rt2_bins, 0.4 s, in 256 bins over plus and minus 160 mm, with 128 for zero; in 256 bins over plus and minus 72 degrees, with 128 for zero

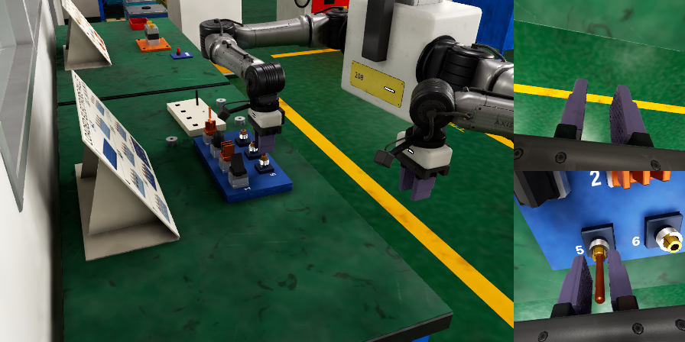R 434 2 95, 0 0 -100, -14 -99 0, 20. L 322 390 151, 0 0 -100, -14 -99 0, 27. Base. Camera 951 906 630, -42 -76 -51, -88 48 0

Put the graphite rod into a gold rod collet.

0 127 120 162 128 128 128 179 128 128 128 128 128 128 183 128 128 128
